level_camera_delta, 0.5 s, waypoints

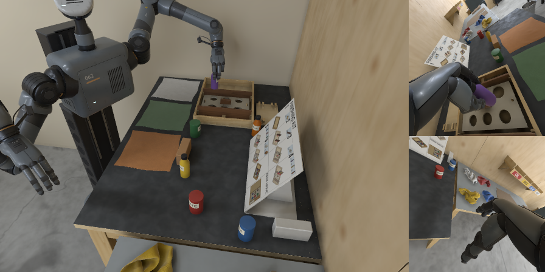R -483 612 546, 0 100 0, 78 0 -62, 96, tips 17 -13 122, 29 106 123, 6 107 125, -18 107 121. L 64 656 1286, 0 100 -1, -15 1 99, 32, tips 17 -22 123, 26 -70 125, 6 -69 124, -14 -43 56. Base. Camera 1679, 1 64 77, 100 -1 0

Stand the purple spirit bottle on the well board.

R500500500 L504545537501499500485t502481495i499511497m500508498r500500500 B500500500
